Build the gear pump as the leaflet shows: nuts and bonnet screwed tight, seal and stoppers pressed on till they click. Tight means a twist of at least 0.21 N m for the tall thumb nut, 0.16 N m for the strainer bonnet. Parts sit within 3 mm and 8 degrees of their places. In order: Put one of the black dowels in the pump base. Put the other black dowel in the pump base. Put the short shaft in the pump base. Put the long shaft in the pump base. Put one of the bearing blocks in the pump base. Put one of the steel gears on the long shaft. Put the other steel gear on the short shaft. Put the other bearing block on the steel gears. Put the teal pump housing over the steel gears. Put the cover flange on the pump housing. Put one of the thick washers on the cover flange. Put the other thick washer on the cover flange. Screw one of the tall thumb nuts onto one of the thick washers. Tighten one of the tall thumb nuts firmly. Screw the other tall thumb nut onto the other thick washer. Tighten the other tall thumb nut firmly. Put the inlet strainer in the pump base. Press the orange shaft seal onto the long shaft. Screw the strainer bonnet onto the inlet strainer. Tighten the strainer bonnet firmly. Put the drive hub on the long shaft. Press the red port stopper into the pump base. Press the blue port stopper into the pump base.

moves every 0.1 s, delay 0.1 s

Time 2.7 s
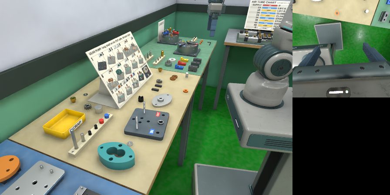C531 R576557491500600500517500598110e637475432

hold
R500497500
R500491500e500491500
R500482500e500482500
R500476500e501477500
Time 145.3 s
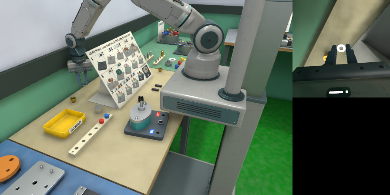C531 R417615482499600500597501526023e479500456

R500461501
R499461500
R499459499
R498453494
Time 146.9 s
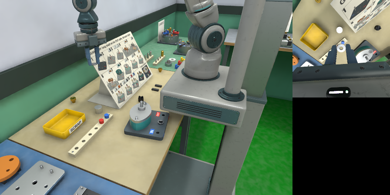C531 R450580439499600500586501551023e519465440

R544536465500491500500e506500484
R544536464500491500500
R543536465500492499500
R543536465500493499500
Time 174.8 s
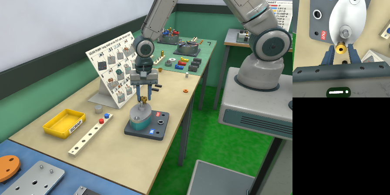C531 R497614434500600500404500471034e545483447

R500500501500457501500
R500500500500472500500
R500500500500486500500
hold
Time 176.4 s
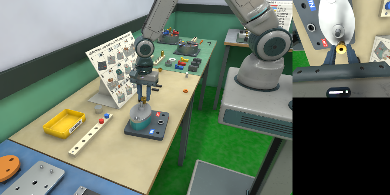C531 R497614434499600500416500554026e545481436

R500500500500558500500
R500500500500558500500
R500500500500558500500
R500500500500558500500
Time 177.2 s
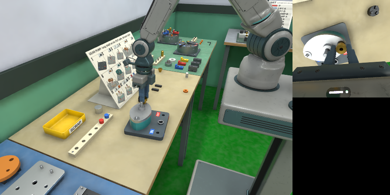C531 R497615434500600500565500576026e544483417

R500500500500558500500
R500500500500558500500
R500500500500558500500e499509474
R500500500500558500500
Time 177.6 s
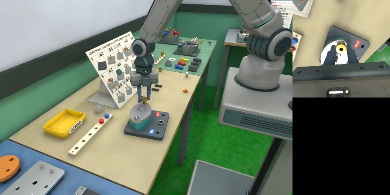C531 R497615434500600499600500502026e543486408

R500500500500558500500
R500500500500559500500
R500500501500559500500
R500500501500556500500
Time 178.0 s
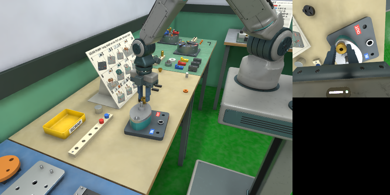C531 R497615434500600499567500426026e543490398

R500500501500543500500
R500500500500527500514
R500500500500505500508
R501500501500486500500e500499502
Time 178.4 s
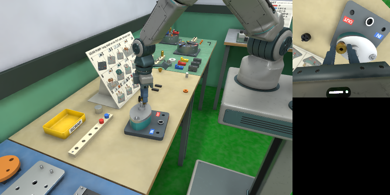C531 R497615434499600499522500402034e543492394

R501500501500465500500
R500500500501450500500
R500500500500443500500
R500500500500443500500
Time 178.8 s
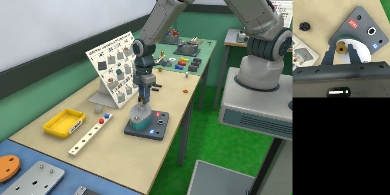C531 R497615434499600500576500435034e543489400

R500500500500443500500
R500499500500442500500
R500499500500442500500
R500500500500443500500
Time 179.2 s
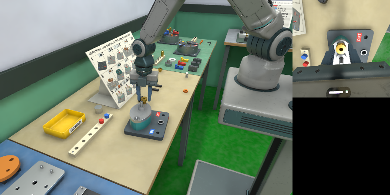C531 R497615434499600499600501502034e544485410

R500500500500443500500
R500500500500443500500
R500500500500443500500
R500499500500443500500
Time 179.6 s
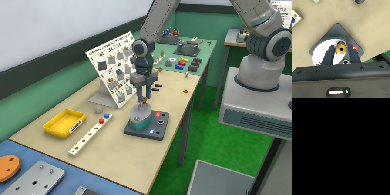C531 R497615434500600499558501582034e544483420

R500499500500442500500
R500500500500442500500e501498517
R500500500500443500500
R500500500500443500500
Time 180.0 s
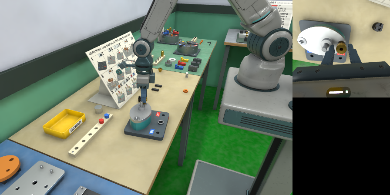C531 R497615434500600499487501599034e544482428

R501500500500443500500
R501500500500443500500
R500500500500443500500
R500500500500443501500
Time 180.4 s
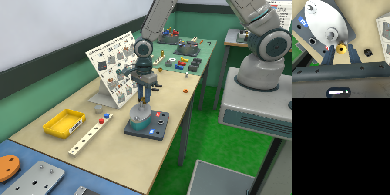C531 R497615434500600499418500557034e545482437

R500500500500443501500
R501500500500442500500
R500500500500442500500
R500500500500443500500
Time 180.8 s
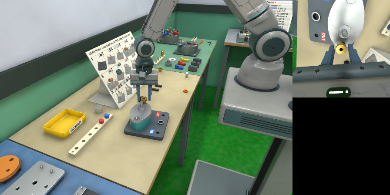C531 R497614434500600499403500477034e545483447

R500500500500443500500
R500500500500445500500
R500500500500457500500e501504514
R500500500500472501500
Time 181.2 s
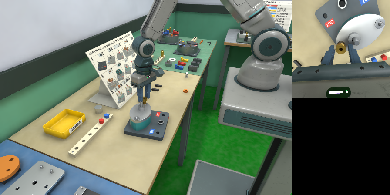C531 R497614434500600500449500414034e546485455

R500500500500487501500
R500500500500496500500
hold
hold
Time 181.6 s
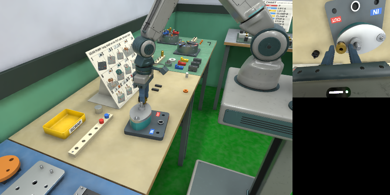C531 R497614434499600500465499406034e546485456

R501500500500509500483
R501500500500520500500
R500500499499536500500
R500500499499550500500
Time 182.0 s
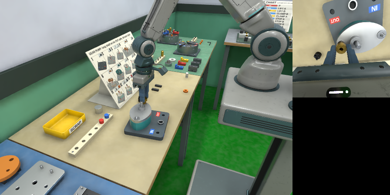C531 R497614434499600500448500415026e546484453

R500500499500557500500
R500500499500559500500
R500500500500559500500
R500500500500558500500
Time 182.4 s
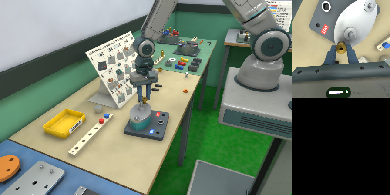C531 R497615434499600500402499480026e545482444

R500500500500558500500
R500500500500559500500
R500500500500559500500
R500500500499558500500e498499476
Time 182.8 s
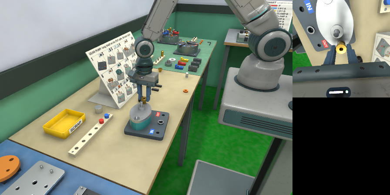C531 R497615434499600500428500569026e545481435

R500500500499558500500
R500500500500558500500
R500500500500558499500
R500500500500558499500
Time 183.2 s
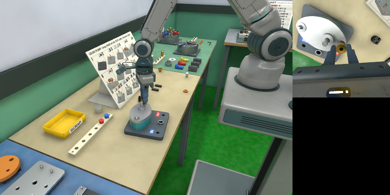C531 R497615434499600500504500600026e544482425

R500500500500558500500
R500500500500558500500
R500500500500558500500
R500500500500558500500
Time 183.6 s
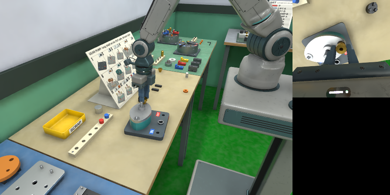C531 R497615434500600500570500571026e544483416

R500500500500558500500
R500500500500558500500
R500500500500558500500
R500500500500559500500
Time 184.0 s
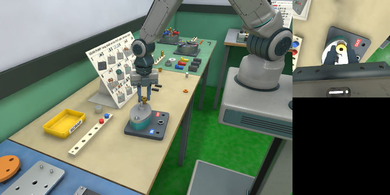C531 R497615434500600499600500494026e543486407

R500500501500559500500
R500500501501556500500e500512474
R500500501501543500500
R500500500500527500515
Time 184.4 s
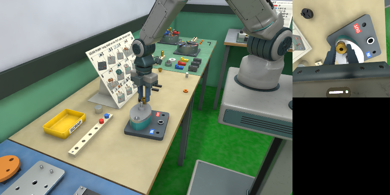C531 R497615434500600500564500423026e543491397

R500500500500505500508
R500500500501485500500
R501500501501466500500
R501500501500452500500
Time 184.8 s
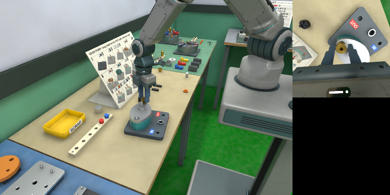C531 R497615434500600500571500430034e543490399

R500500501500445500500
R500500500500443500500e501491521
R500500499500443500500
R500499500500444500500
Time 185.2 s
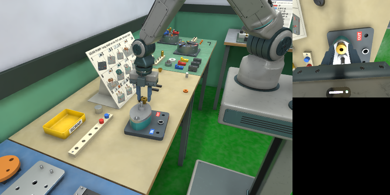C531 R497615434500600500600500493034e543486408

R500499500500444500500
R500500500500444500500
R500500500500444500500
R500500500500444499500
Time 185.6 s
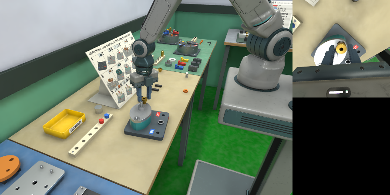C531 R497615434499600500573501568034e544483418

R500499500500444500500
R500500500500444500500
R501500500500444500500
R500500500500444500500e500499518
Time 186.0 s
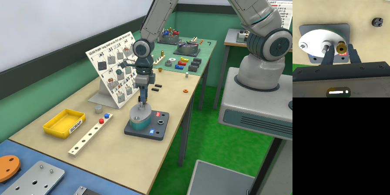C531 R497615434500600500500500600034e544482427

R500500500500444500500
R500500500500444500500
R500500500500444500500
R500500500500444500500
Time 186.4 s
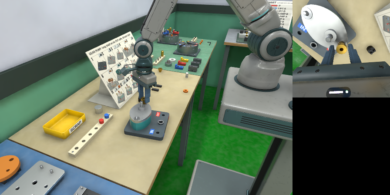C531 R497615434500600499427500568034e544482436

R500500500500444500500
R500500500500444500500
R500500500500444500500
R500500500500444500500
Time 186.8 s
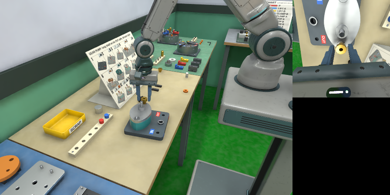C531 R497615434500600500401500483034e545483445

R500500500500444501500e502504519
R501500500500446501500
R501500500500458500500
R500500500500472500500
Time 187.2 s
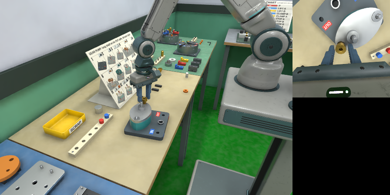C531 R497615434499600500439499421034e545484452

R499500500500486500500
hold
R500499500
hold
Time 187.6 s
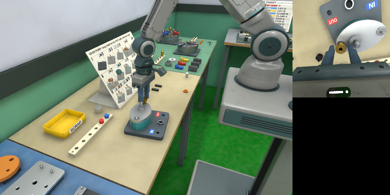C531 R497615434499600500449499414034e546485454

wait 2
R500500500500509500483
R500500500500520500500
R500500500500537500500
R500500500500551500500
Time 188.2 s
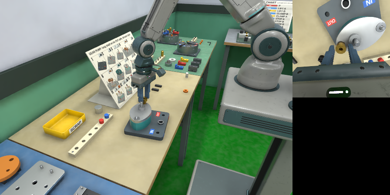C531 R497615434499600500427499432034e545484451

R500500500500558500500
R501500500500560500500
R500500500500560500500
R500500500500560500500e499497475
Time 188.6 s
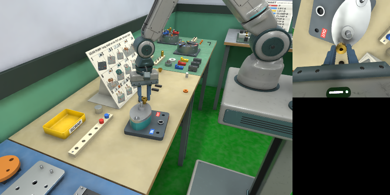C531 R497615434500600500400500500026e545482442

R500500500500560500500
R500500500500560500500
R500499500500560500500
R500499500500560500500
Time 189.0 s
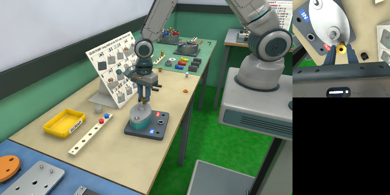C531 R497615434500600500445500584026e544482432

R500499500500560500500
R500499500499560500500
R500499500499560500500
R500499500500560500500e499503474
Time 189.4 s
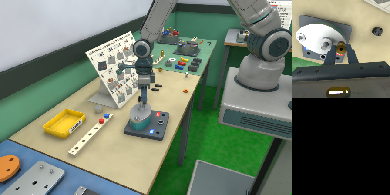C531 R497615434500600500529500596026e544482423

R501499500500560500500
R500499500500559500500
R500499500500549500500
R500499500500538500500
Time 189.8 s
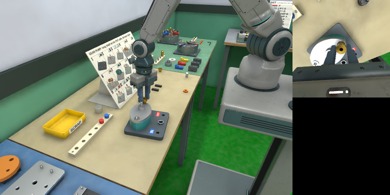C531 R497615434500600500590500544026e543484413

R500499500500533500500
R500499500500532500500
R500499500500532500500
R500499500500532500500
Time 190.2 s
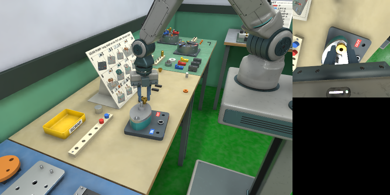C531 R497615434500600500600500498026e543486408

R500499500500532500500
R500499500500532500500
R500499500500532500500
R500499500500532500500e500507484
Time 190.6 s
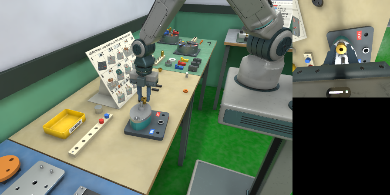C531 R497615434500600500591500458026e543488403

R500499500500532500500
R500499500500533500500
R500499500500533500500
R500499500500532500500
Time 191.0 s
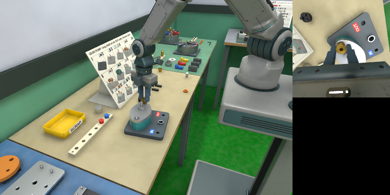C531 R497615434500600500557500418026e543491397

R500499500500533500500
R500499500500532500500
R500499501500525500500
R501500500500490500500
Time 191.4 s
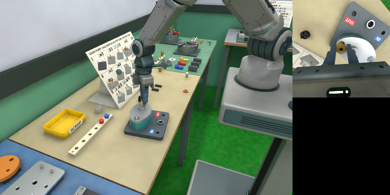C531 R497615434500600499522499403027e543493393

hold
hold
R500500500
hold
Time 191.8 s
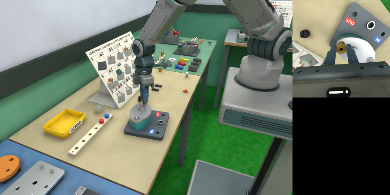C531 R497615434500600499535500406026e543492395

R500500500500503500500
R500500500500510500500
R500500500500514500500
hold
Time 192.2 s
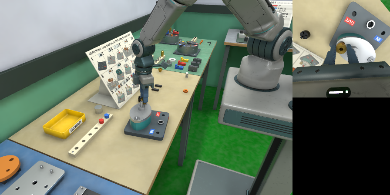C531 R497615434500600500525500403027e543493394

hold
hold
R500500500500509500500
R500500500500516500500
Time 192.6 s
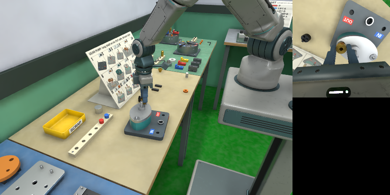C531 R497615434500600499519499402027e543493393

R500500500500512500500
R501500500500505500500
hold
hold
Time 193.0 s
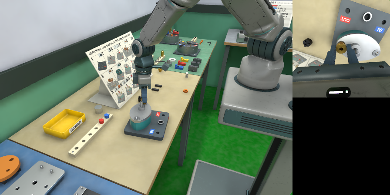C531 R497615434500600500508500400026e543494392

R501500500500508500500
R501500500500515500500
R500500500500512500500
hold
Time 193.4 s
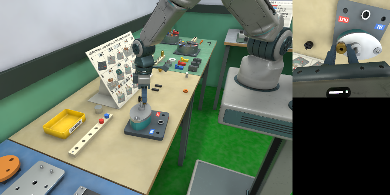C531 R497615434500600499496499400026e543495391

hold
hold
hold
R500500500500509500500
R500500500500518500500
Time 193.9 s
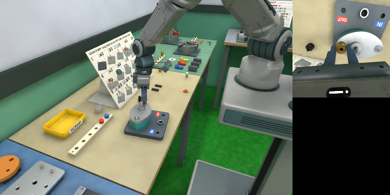C531 R497615434500600500490500400026e543495390

R500500500500525500500e500509488
R501500500500527500500
R501500500500521500500
R500500500500513500500
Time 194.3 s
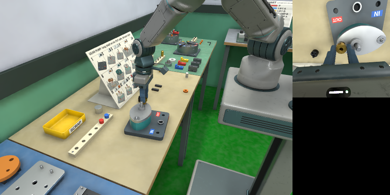C531 R497615434500600500461499408027e543498387

R500500500500509500500
R500500500500508500500
R500500500500508500500
R500500500500506500515
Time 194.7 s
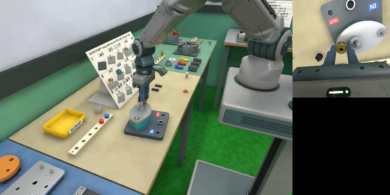C531 R497615434500600500450499414026e543499385

R500500500500496500508
R500500500500483500500
R500499501500465500500
R500499501500451500500
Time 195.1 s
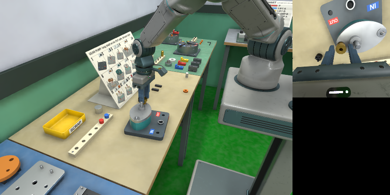C531 R497615434500600500470500405034e543497388

R500500500500444500500
R501500500500442500500e500488518
R500500500500442500500
R500500500500445500500
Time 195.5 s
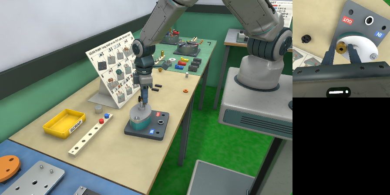C531 R497615434500600500541500409034e543491396

R500499500500457500500
R500499500500472500500
R500500500500486500500
R500500500
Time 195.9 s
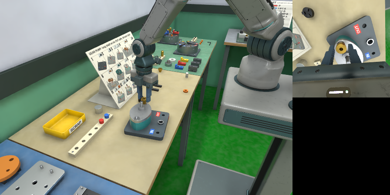C531 R497615434500600500582500443034e543488401

hold
hold
R500500500500509500483
R500500500500518500500
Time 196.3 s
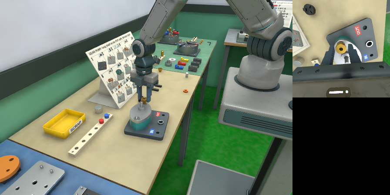C531 R497615434500600500581500441026e543489401

R501500500500526500500
R500500500500499500500
hold
hold
